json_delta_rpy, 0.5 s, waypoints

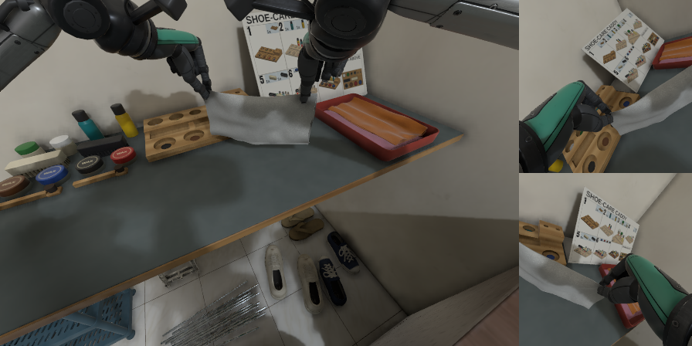R 561 32 167, 30 10 -95, 95 1 31, 0, tips 17 42 125, 18 55 127, 7 45 63, -10 43 56, -22 42 51. L 563 236 168, 29 -12 -95, -95 3 -30, 0, tips 15 -39 125, 17 -53 126, 7 -45 62, -10 -43 56, -22 -42 51. Base. Head 14 30. Camera 192 22 312, 70 21 -69, 24 -97 -6

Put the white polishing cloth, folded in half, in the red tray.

{"right": {"position": {"x": -0.3, "y": 0.0, "z": 0.2}, "thumb": {"thumb_x": -0.4, "thumb_y": 19.1, "thumb_z": -7.7}, "index": {"index_x": 1.7, "index_y": -23.2, "index_z": -9.6}, "middle": {"middle_x": 0.0, "middle_y": -0.1, "middle_z": 0.3}, "ring": {"ring_x": -0.2, "ring_y": 0.3, "ring_z": -0.2}, "little": {"little_x": 0.4, "little_y": 0.0, "little_z": -0.1}}, "left": {"position": {"x": -0.3, "y": 0.1, "z": 0.3}, "rotation": {"roll": 0.0, "pitch": -0.1, "yaw": 0.0}, "thumb": {"thumb_x": 2.2, "thumb_y": -19.8, "thumb_z": -7.5}, "index": {"index_x": 3.4, "index_y": 19.5, "index_z": -8.0}, "middle": {"middle_x": 0.0, "middle_y": 0.0, "middle_z": 0.4}, "ring": {"ring_x": -0.5, "ring_y": 0.4, "ring_z": -0.5}, "little": {"little_x": 0.4, "little_y": 0.0, "little_z": 0.0}}, "base": {"forward": 5.3, "left": -9.3, "turn_left": -15.5}}
